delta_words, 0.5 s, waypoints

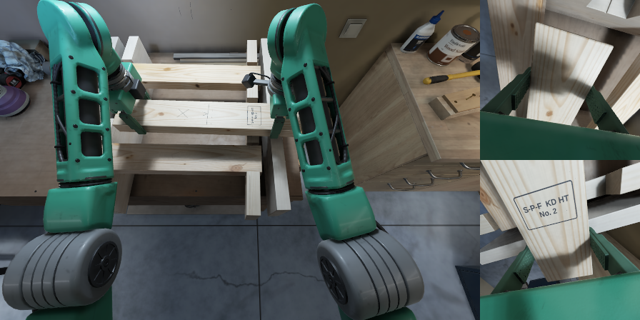R 97 455 304, 1 100 0, 3 0 100, 89. L -278 454 318, 0 100 0, 3 0 100, 89. Base. Camera 634, 0 93 37, 100 0 0

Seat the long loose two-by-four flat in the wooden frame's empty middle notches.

R up 2 tipaway 0 close 10 L up 1 tipaway 0 close 10 B499569499
